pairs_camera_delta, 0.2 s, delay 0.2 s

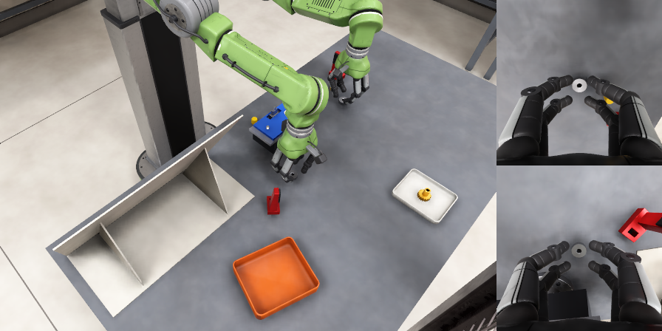R 115 9 985, 0 61 80, -81 47 -36, 29, tips 18 -22 146, 18 23 146, -18 22 146, -18 -22 146. L 291 -215 1156, 0 61 80, -71 -56 42, 20, tips 18 19 146, 18 -17 146, -18 -18 145, -18 17 145. Base. Camera 828, 1 -60 -80

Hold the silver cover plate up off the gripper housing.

R: position x=+0 y=-4 z=-6 rotation rx=+0.1 ry=-0.1 rz=+0.1 grip=-1 thumb thumb_x=+0 thumb_y=+0 thumb_z=+0 index index_x=+0 index_y=-1 index_z=+0 middle middle_x=+0 middle_y=-1 middle_z=+0 ring ring_x=+0 ring_y=+0 ring_z=+0 | L: position x=-1 y=-5 z=-5 rotation rx=+0.1 ry=-0.1 rz=+0.1 grip=+6 thumb thumb_x=+0 thumb_y=+2 thumb_z=+1 index index_x=+0 index_y=-4 index_z=+1 middle middle_x=+0 middle_y=-3 middle_z=+1 ring ring_x=+0 ring_y=+5 ring_z=+1 | base forward=+0 left=+0 turn_left=+0.0
